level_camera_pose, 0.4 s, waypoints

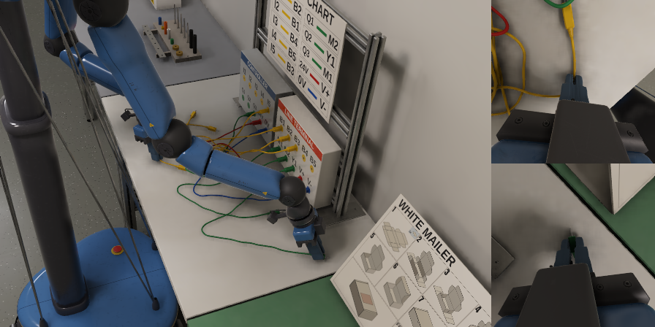R 252 1163 1014, 41 91 -9, -22 0 -98, 11. L -223 1165 1396, 16 98 -13, -64 0 -77, 3. Base. Camera 1182, 3 65 76, 100 -5 0
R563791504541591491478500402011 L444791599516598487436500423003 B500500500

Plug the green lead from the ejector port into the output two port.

R562783504541591492480500402000 L444791599516598487436500423043
